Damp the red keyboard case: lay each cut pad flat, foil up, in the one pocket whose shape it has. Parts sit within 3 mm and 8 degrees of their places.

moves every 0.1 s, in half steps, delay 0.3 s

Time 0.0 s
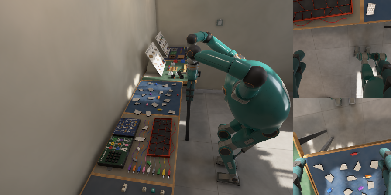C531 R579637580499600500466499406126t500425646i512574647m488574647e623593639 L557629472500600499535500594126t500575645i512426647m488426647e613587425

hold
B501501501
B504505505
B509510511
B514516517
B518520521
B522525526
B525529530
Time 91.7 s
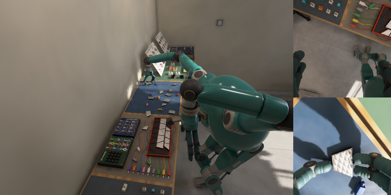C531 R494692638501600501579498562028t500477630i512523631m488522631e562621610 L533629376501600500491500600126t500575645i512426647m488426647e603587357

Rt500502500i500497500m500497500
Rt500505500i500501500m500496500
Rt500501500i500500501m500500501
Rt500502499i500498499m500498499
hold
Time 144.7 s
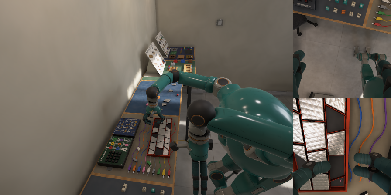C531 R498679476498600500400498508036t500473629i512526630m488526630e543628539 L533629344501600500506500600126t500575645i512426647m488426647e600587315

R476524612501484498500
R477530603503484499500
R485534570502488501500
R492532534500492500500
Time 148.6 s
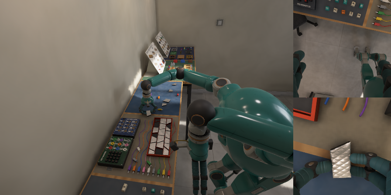C531 R490688513498600500402498480027t500476630i512520630m488520630e554632553 L533629344501600500506500600126t500575645i512426647m488426647e600586315

R517476460498398499500
R519484456499398497500
R520488454499398497500
R519492451498398499500e489496489
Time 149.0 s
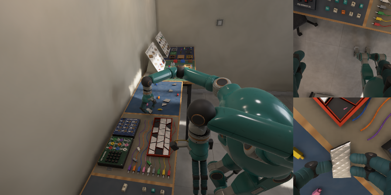C531 R492681506498600499436498423027t500476630i512520630m488520630e554629551 L533629344500600500506500600126t500575645i512426647m488426647e600586315

R520496452498398499500
R521498450500398500500
R521500450498400499500
R519506450498400499500
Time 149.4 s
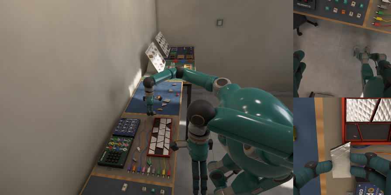C531 R497679496500600498507498400027t500476630i512520630m488520630e551629549 L533629344501600500506500600126t500575645i512426647m488426647e600587315

R519510451498398499500e481508479
R519516456500398500500e483506480
R517520461500402500500e486510483
R511524474498428499500
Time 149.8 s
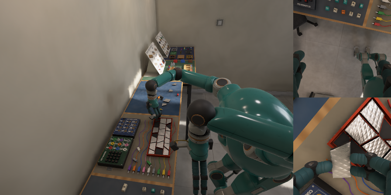C531 R501680485502600499573498432027t500476630i512520630m488520630e547631544 L533629344501600499506501600126t500575645i512426647m488426647e600587315

R506524487498456499500
R502514494500480500500
hold
hold
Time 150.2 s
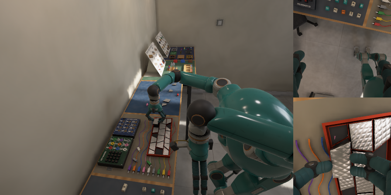C531 R504685480502600499598498480027t500476630i512520630m488520630e545634542 L533629344501600499506500600126t500575645i512426647m488426647e600587315

hold
R499506502500500500500
R500512500
R500516500
R500514500t500503499i500498500
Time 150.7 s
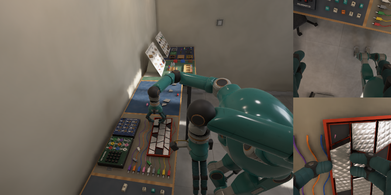C531 R504686479502600500598498482027t500476630i512520630m488520630e544635542 L533629344500600500506500600126t500575645i512426647m488426647e600587315

R500508500t500501500i500499500m500499500
Rt500499500i500501500m500501500
Rt500498500i500502500m500502500
Rt500497500i500503500m500503500
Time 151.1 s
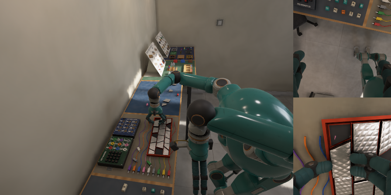C531 R504689479502600500598498482027t500476630i512520631m488520631e544636542 L533629344501600500506500600126t500575645i512426647m488426647e600587315

Rt500499500i500504500m500504500
hold
hold
hold
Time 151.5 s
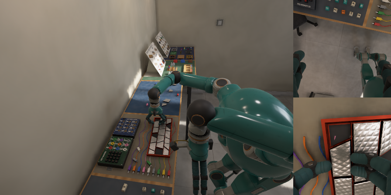C531 R504689479502600500598498483031t500474630i512522631m488522631e544636542 L533629344500600500506500600126t500575645i512426647m488426647e600587315

hold
R501486503500508500500t500499500i500502500m500502500
R504470511500524500500
R511462535500552500500
R520464561502578501500t500499500
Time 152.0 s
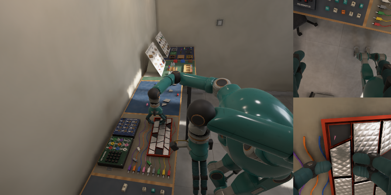C531 R504689479502600500598498482033t500474630i512524631m488524631e545635542 L533629344501600500506500600126t500575645i512426647m488426647e600587315

R526470581502590501500e557472559
R530478593500590500500e572470566
R534486599500586500500e583472566
R534490604500584500500
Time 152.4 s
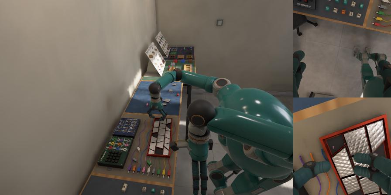C531 R507681489501600499581498442036t500473630i512526631m488526631e553631551 L533629344501600500506500600126t500575645i512426647m488426647e600587315

R535494606501582498500
R536496609501580498500
R536496609502578501500
R536498609502578501500
